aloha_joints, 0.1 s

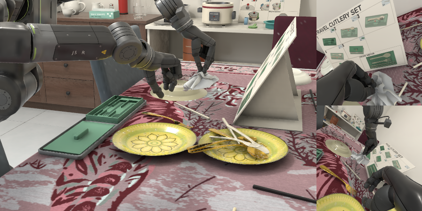R joints 65 80 -68 114 112 -32 -37, 461 -253 887, 21 27 -94, 57 75 34, 19, tips 15 30 125, 24 64 126, 6 64 125, -10 40 66, -22 39 60. L joints 108 14 -111 89 65 -62 96, 577 -13 883, -1 -14 -99, -99 -14 3, 0, tips 15 -41 125, 24 -50 126, 3 -46 125, -10 -43 56, -22 -42 51. Torso joints 227. Base. Camera 479 -1302 1197, -3 95 -32, 100 3 -1
[1.891, 0.240, -1.944, 1.545, 1.141, -1.090, 1.680, 0.00, 0.015, -0.041, 0.125, 0.024, -0.050, 0.126, 0.003, -0.046, 0.125, -0.010, -0.043, 0.056, -0.022, -0.042, 0.051, 1.132, 1.390, -1.190, 1.988, 1.957, -0.563, -0.649, 0.19, 0.015, 0.030, 0.125, 0.024, 0.064, 0.126, 0.006, 0.064, 0.125, -0.010, 0.040, 0.066, -0.022, 0.039, 0.060, 0.227, 0.000, 0.000, 0.000]

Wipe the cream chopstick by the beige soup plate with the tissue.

[1.845, 0.014, -1.954, 1.354, 1.162, -1.244, 1.776, 0.00, 0.017, -0.060, 0.117, 0.021, -0.041, 0.122, 0.005, -0.039, 0.121, -0.010, -0.042, 0.056, -0.021, -0.042, 0.050, 1.134, 1.391, -1.189, 1.991, 1.955, -0.564, -0.646, 0.20, 0.015, 0.029, 0.124, 0.024, 0.063, 0.125, 0.006, 0.064, 0.125, -0.010, 0.040, 0.067, -0.021, 0.039, 0.060, 0.227, 0.000, 0.000, 0.000]
